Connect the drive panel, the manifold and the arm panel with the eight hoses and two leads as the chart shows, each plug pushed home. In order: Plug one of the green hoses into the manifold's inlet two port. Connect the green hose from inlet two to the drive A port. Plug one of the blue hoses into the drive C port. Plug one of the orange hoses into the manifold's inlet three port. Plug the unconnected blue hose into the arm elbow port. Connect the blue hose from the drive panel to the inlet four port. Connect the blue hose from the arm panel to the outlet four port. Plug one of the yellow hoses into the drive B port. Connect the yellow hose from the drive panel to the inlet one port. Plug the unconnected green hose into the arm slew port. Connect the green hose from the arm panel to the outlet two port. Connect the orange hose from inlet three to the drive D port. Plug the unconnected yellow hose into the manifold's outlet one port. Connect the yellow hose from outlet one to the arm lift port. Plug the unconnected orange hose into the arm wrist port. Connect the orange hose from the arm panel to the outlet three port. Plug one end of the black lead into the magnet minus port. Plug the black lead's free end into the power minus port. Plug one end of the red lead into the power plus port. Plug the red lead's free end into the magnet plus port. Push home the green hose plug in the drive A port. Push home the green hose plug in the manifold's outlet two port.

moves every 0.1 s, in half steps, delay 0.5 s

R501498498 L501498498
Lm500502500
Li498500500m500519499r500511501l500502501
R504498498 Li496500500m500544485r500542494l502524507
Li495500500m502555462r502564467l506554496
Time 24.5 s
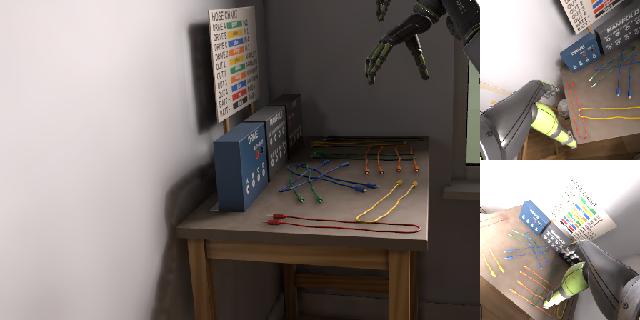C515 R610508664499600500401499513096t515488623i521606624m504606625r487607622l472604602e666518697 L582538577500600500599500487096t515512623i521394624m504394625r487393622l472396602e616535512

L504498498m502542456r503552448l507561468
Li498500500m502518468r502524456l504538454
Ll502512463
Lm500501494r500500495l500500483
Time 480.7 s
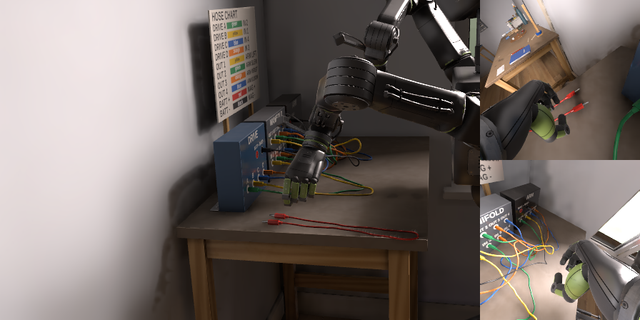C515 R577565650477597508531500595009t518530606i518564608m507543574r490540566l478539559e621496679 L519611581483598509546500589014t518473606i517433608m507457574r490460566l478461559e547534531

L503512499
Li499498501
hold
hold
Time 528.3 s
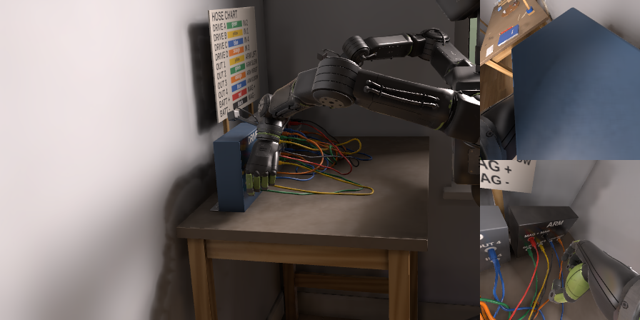C515 R564579718482598495471500596026t517518607i517575608m506544574r490540566l479539559e650536726 L498610607489597523528481594000t516465605i519443607m506455562r490458556l478458551e545537557

hold
L502498497501500503500t502490496i502510494
Lt501497499i501504498
L500498496501498503500t500501500i500499500
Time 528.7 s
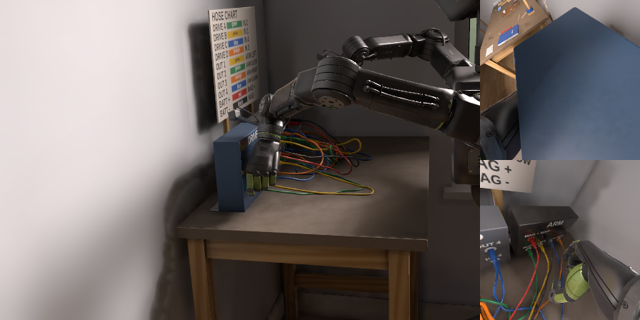C515 R563579718482598495471500596026t517518607i517575608m506544574r490540566l479539559e650536726 L498610607489597523529481594001t517465605i519444607m506455562r490457556l478458551e545536556

Lt500504501i500497500
L499496497499500497500t500505501i499495500
L499494497t500506502i499493500m500501505r500502504l500502504
L502488497t500503500i499495500m500502507r500501503l500501503
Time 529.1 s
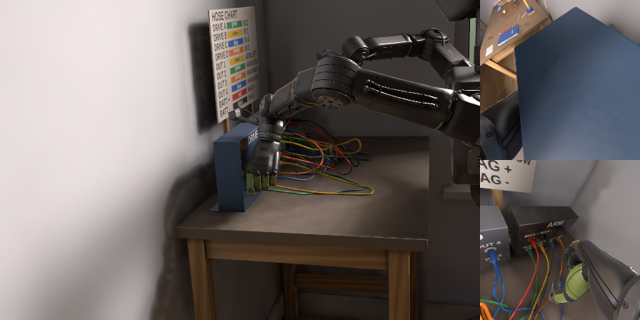C515 R563579718482598495471500596026t517518607i517575608m506544574r490540566l479539559e650536726 L498610607488597523529481594001t518465605i519444607m506455562r490457556l478458551e545536556

L509480493t500500499i500498500m500501508r500502507l501502506
L525474489496502502500t500498499m500500506r500501504l500501503
L544472484491502507500m500500505l500500503e513464494
L561472480487500511500r500500502l500500502
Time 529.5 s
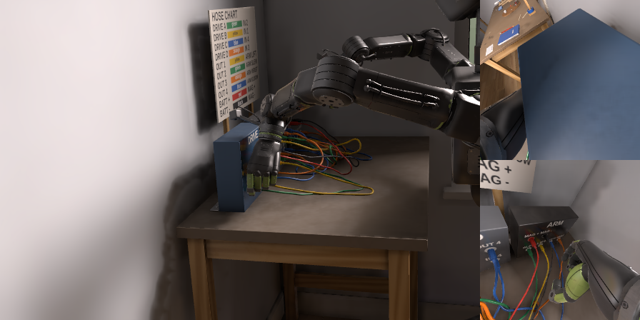C515 R564579718482598495471500596026t517518607i517575608m506544574r490540566l479539559e650536726 L498609607488597523528481594006t517469607i518441608m506455562r490457556l478458551e545536556

L568474480484500511500r500500502
L551482484489502507500r500500502
L529488490494502503500r500500502l501500501
L513494494497500501500r500500502
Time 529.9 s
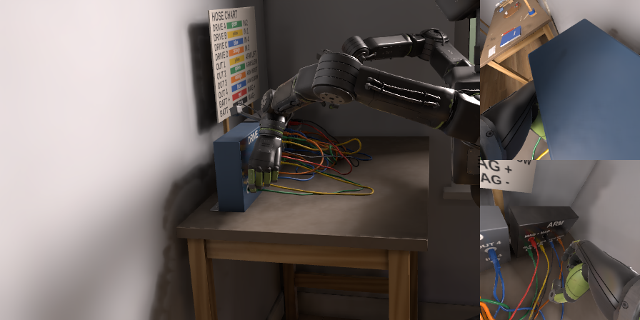C515 R563579718482598495471500596026t517518607i517575608m506544574r490540566l479539559e650536726 L501606606488597522529482594010t517471606i518436608m506457571r490460562l478460556e545533554

Ll500500501
hold
hold
hold
